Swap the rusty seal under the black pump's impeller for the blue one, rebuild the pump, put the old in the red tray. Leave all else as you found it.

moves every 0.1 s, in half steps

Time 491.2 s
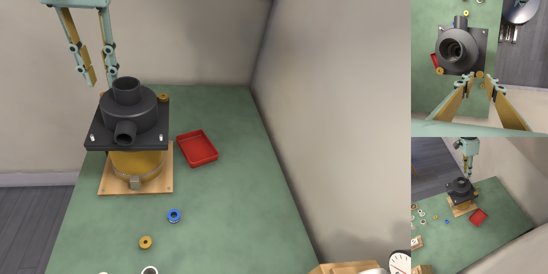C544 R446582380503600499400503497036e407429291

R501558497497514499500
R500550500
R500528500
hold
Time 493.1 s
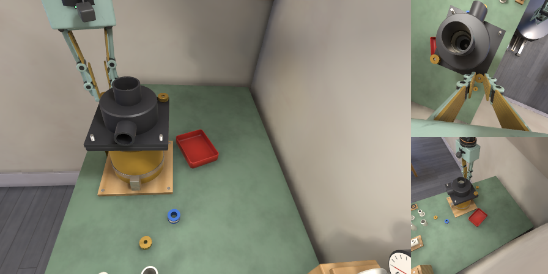C544 R446590380503600498410502457026e408434295

R500500500496416502500
R500500500496418502500
R500500500497416503500
R500500500495416504500
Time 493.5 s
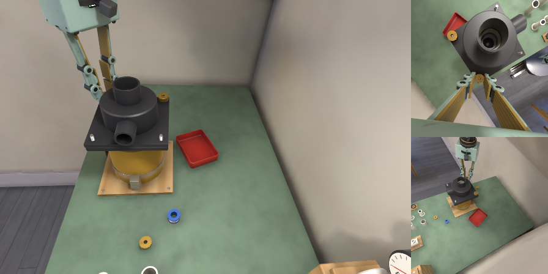C544 R446590380503600498450500413026e408434295

R500500500496416502500
R500500500496416500500
R500500500496416502500
R500500500495416502500
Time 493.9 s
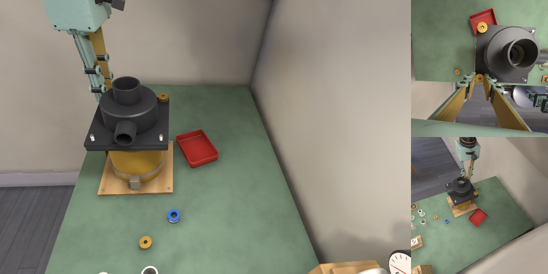C544 R446590380502600498509498400026e408434295

R500498500496416502500
R500498500497416499500
R500498500496416502500
R500498500495416502500
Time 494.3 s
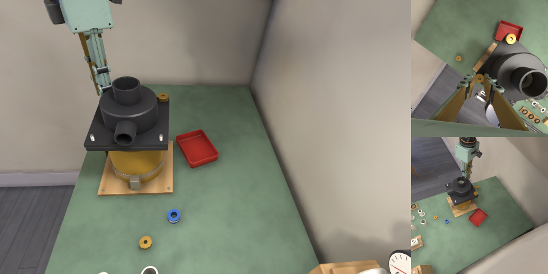C544 R446590380502600499558498419026e408434295

R500498500496416500500
R499500498499416498500
R499500498498416501500
R500498500496416502500
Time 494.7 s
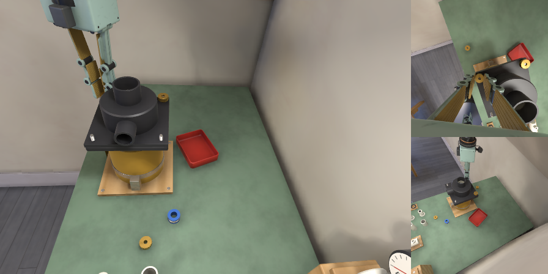C544 R446590380502600498596497473026e408433295

R500498500495414502500
R500498500498416501500
R500498500498416501500
R500498500496416502500
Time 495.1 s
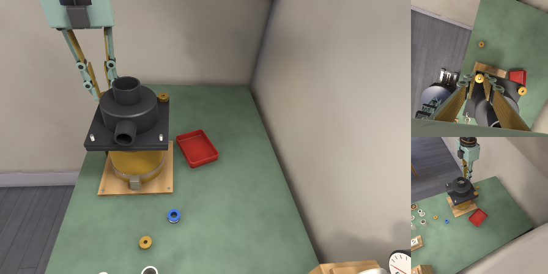C544 R446590380503600498594498534026e408434295

R500498500497416503500
R500498500497416503500
R502500499497416503500
R500500500496416502500
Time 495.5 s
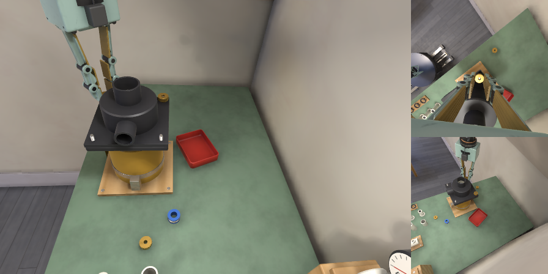C544 R446590380502600498558500581026e408434295

R500500500496416502500
R500500500496416502500
R500498500496416502500
R500498500496416502500
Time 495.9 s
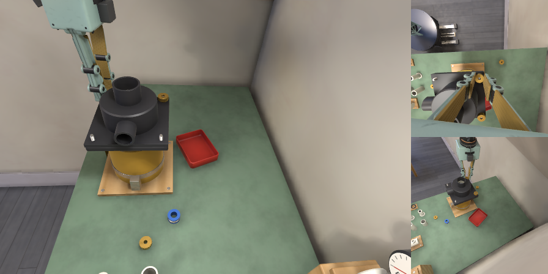C544 R446590380503600498501502600026e408434295

R500498500496434502500
R500500500498466501500
hold
hold
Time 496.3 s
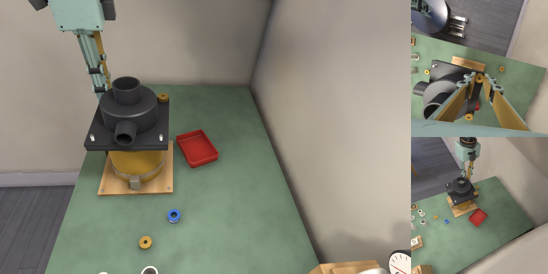C544 R446590380502600498479502598026e409434295

R500500500499500498510
R500500500499500498509
hold
hold
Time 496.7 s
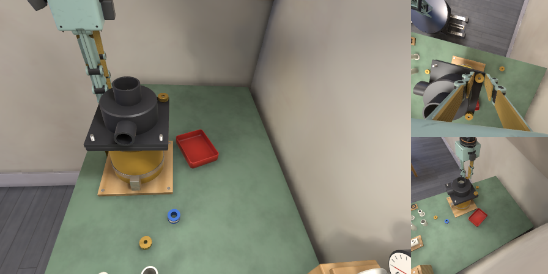C544 R446590380503600498479502598035e408434295

R500498500498506501500
R500488500500534500500
R502476499502566499500
R499474498504582498500
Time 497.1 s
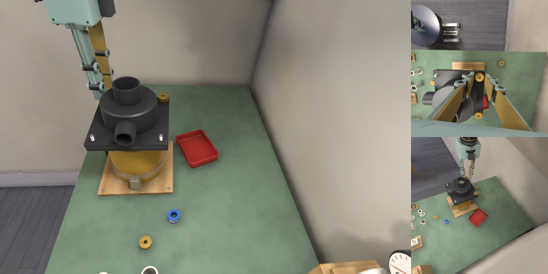C544 R446587380503600498510502600035e408433294

R500480500502584499500
R500490500501584497500
R500496500501584497500
R499500498502584499500
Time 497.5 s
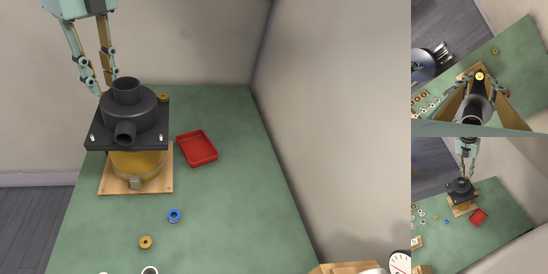C544 R446585380503600498565500576035e407431293

R500502500502586499500
R500502500502586499500
R498500501503584497500
R500500500503584497500
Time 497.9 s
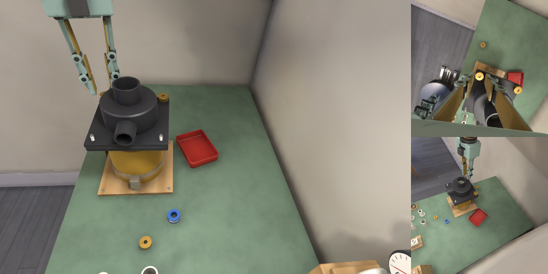C544 R446585380503600498597498525035e407432293

R500498500502584499500
R500500500502584499500
R502500499502584499500
R500500500503584497500
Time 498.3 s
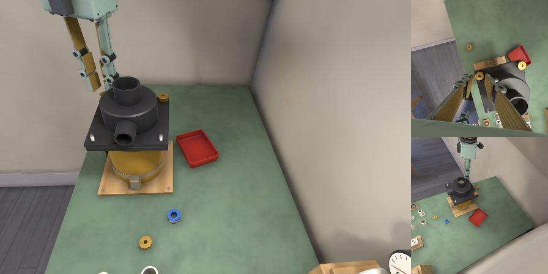C544 R446585380503600498594497465035e408432293

R501500502503584497500
R498500501502586499500
R500500500502586499500
R502502499502584499500
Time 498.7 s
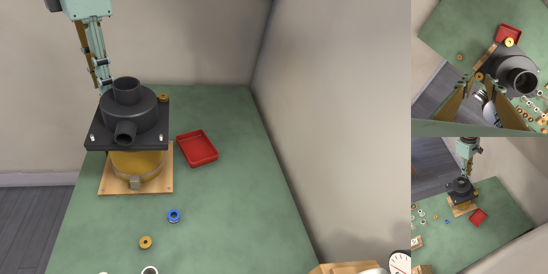C544 R446585380503600498556497417035e408432293

R500500500504584498500
R500500500503584497500
R500498500501584497500
R500500500502584499500
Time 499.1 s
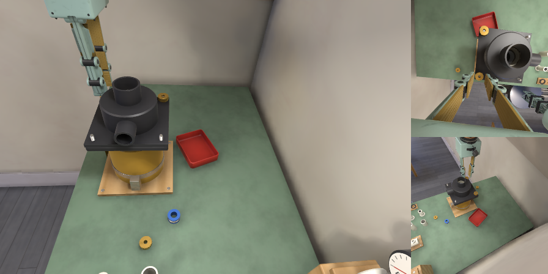C544 R446585380503600498499498400035e407432293

R500502500504586498500
R499500498504584498500
R498500501502584499500
R502504499502584499500
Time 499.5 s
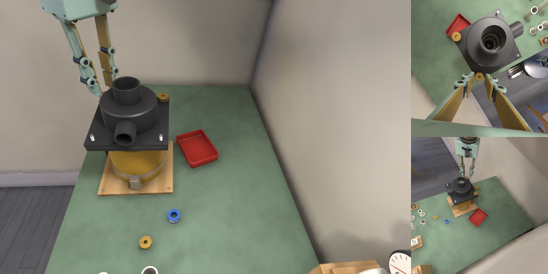C544 R446585380502600498441500419035e408432293

R500508500501586497500
R500514500503584497500
R501524502503584497500
R500526500502574499465
